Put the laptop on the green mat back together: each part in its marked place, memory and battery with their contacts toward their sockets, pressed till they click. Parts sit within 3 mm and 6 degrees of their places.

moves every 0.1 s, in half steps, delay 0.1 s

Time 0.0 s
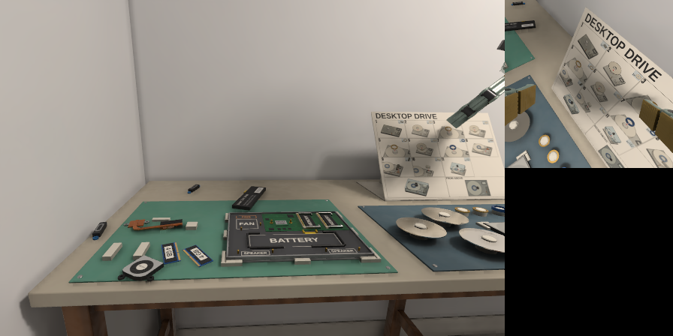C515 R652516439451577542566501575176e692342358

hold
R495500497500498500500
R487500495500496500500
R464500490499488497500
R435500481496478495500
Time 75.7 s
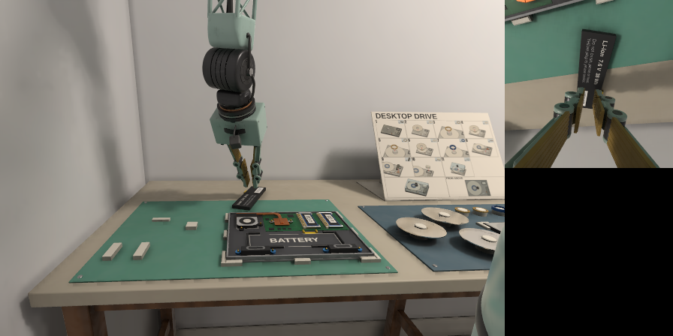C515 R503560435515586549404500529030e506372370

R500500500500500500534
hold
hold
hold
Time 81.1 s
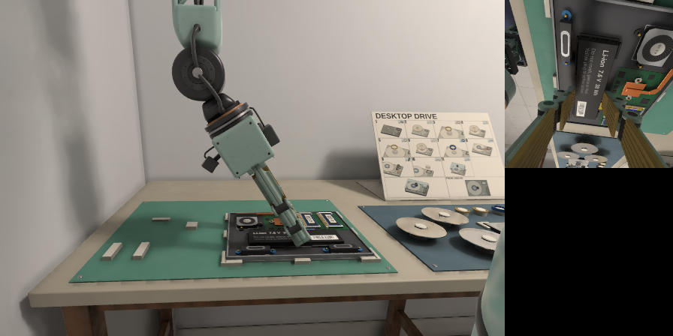C515 R526564370553585503494500600051e487375359

R500508500
R500516500
R500522500
R500528500
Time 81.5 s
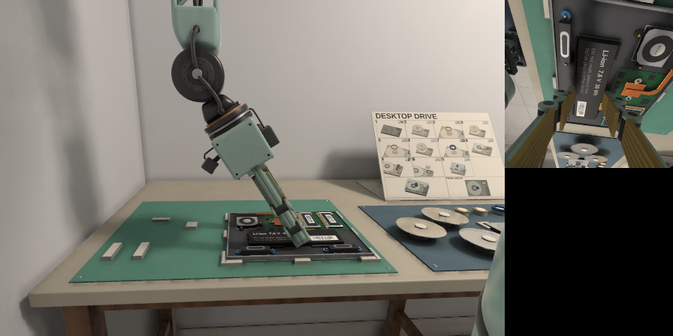C515 R526565370553585504494499600051e486376360

R500530500
R500530500497500501500
R501524498
R503514499
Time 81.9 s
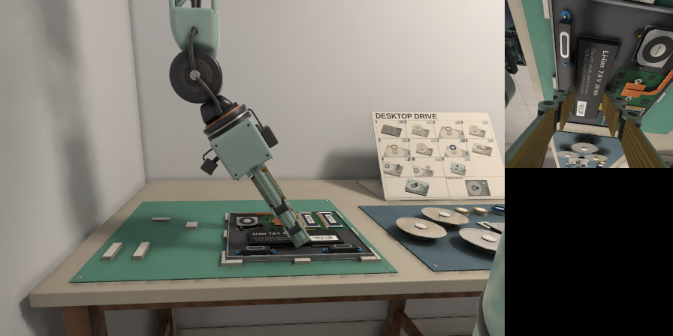C515 R525565370554584504494499600051e486376360

R503508499
R501502498
R500498500
R500496500
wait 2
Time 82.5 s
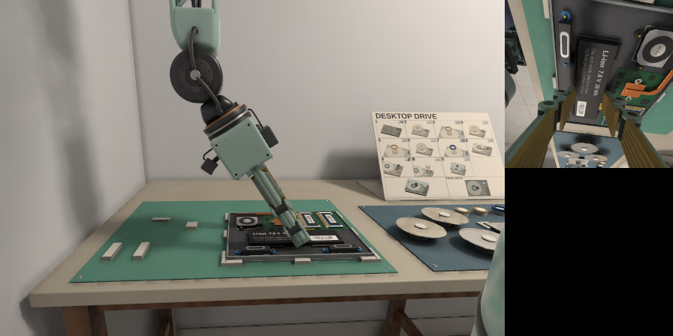C515 R525565370554584503494500600051e487376360

R501496498499500502510
R501496498499500502509
hold
hold
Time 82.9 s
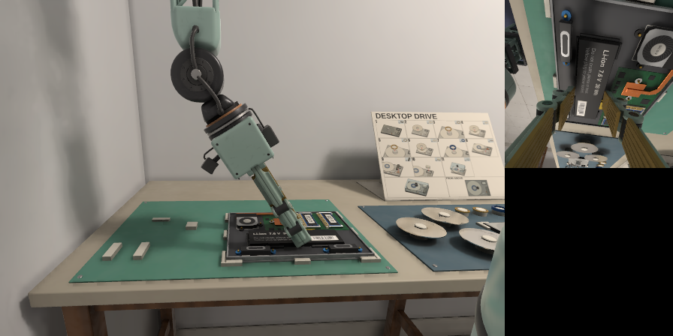C515 R526564369553585503494500600060e487375359

hold
R500494500
R499484502
R500460500
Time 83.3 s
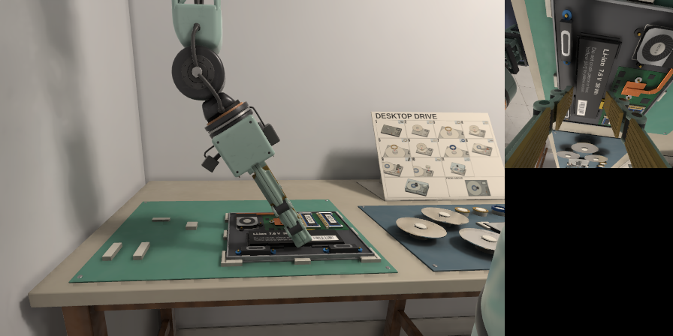C515 R526563370553585503494500600060e488373358

R498438499
R488422498
R476416499
R467420498
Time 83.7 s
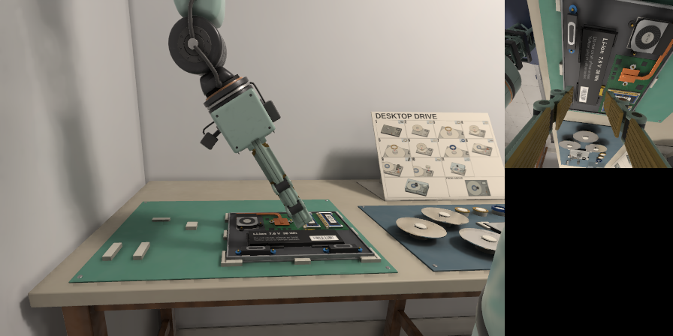C515 R524549369552585503494500600060e496359347

R465430497
R470454500
R482474500
R493492501
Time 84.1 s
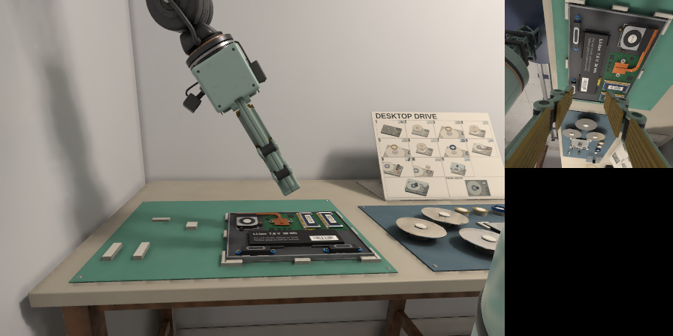C515 R517536369552585504494500600060e500352338

hold
hold
R500500500
hold
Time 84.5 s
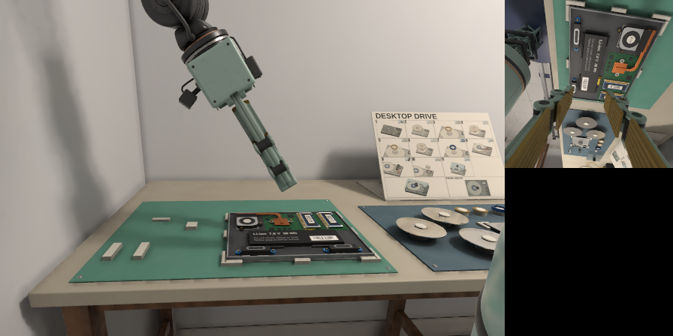C515 R517535369553585503494500600060e500352338

hold
hold
hold
hold
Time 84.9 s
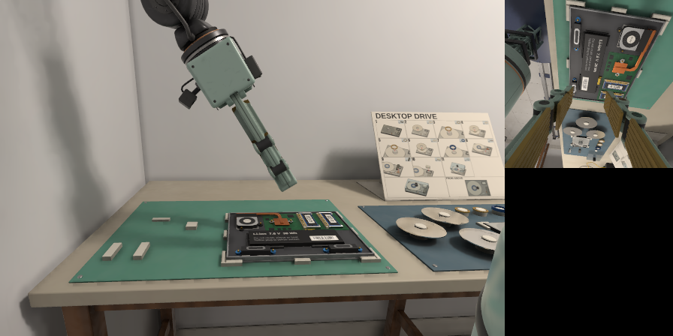C515 R517535369553585503494500600060e499352338

hold
hold
hold
hold
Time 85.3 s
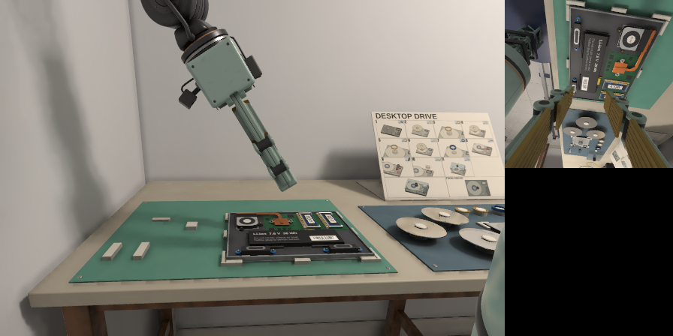C515 R517535369553585503494500600060e499352338

done
